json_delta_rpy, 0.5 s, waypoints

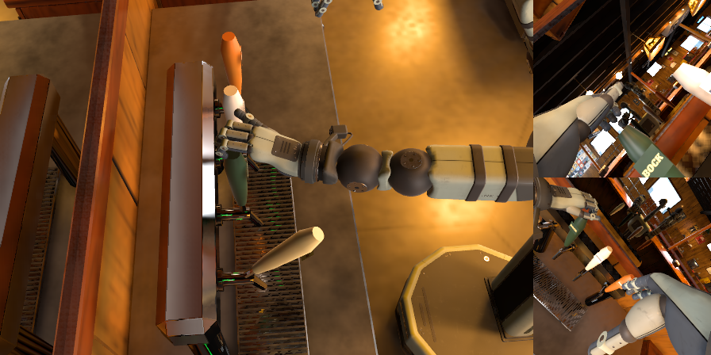R 543 -150 1520, 0 0 -100, 100 0 0, 81, tips 13 -10 103, 18 89 104, 3 90 105, -11 90 102. L 747 62 1428, 74 -23 -64, -61 18 -77, 0, tips 54 -81 67, 19 -68 88, 4 -71 94, -11 -66 88. Camera 693 546 2136, 1 -52 -85, -100 6 -5

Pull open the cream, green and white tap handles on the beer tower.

{"right": {"position": {"x": 0.0, "y": 0.3, "z": 0.1}}, "left": {"position": {"x": 21.9, "y": -10.1, "z": -37.4}, "rotation": {"roll": -0.2, "pitch": -1.3, "yaw": 0.4}, "thumb": {"thumb_x": 0.3, "thumb_y": -0.1, "thumb_z": -0.6}, "index": {"index_x": 0.0, "index_y": 0.0, "index_z": 0.1}, "middle": {"middle_x": 0.0, "middle_y": 0.5, "middle_z": 0.2}, "ring": {"ring_x": 0.0, "ring_y": -0.1, "ring_z": 0.0}}}
